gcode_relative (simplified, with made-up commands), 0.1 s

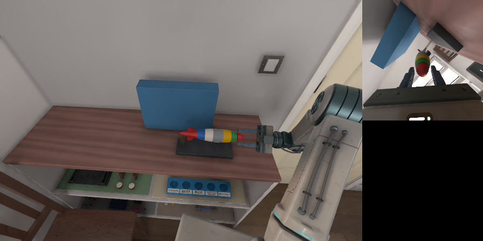R 487 68 948, -21 98 0, -72 -15 -68, 43. Base. Head 17 46. Camera 1 174 1493, 67 21 -72, 30 -96 0

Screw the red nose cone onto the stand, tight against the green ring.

G91 G1 X-0.1 Y0.9 Z0.4 A1.9 B-7.3 C-0.6 S43.3
